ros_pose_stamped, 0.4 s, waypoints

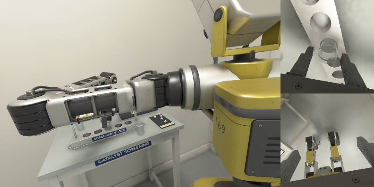R 384 -126 280, 0 0 -100, 0 -100 0, 110. L 185 475 68, 0 21 -98, -100 -3 0, 53. Base. Camera -318 195 346, 94 19 -27, 17 -98 -11
right_pose: {position: {x: 0.3835, y: -0.1258, z: 0.2796}, orientation: {x: -1.000, y: 0.000, z: 0.000, w: 0.000}}
right_gripper: {position: 0.1100}
left_pose: {position: {x: 0.1847, y: 0.4753, z: 0.0684}, orientation: {x: -0.715, y: 0.691, z: 0.075, w: 0.075}}
left_gripper: {position: 0.0528}
base: {forward: 0.0000, left: 0.0000, turn_left: 0.000}

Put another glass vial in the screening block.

right_pose: {position: {x: 0.3835, y: -0.1251, z: 0.2791}, orientation: {x: -1.000, y: 0.000, z: 0.000, w: 0.000}}
left_pose: {position: {x: 0.2293, y: 0.5096, z: 0.1042}, orientation: {x: -0.718, y: 0.694, z: 0.043, w: 0.046}}
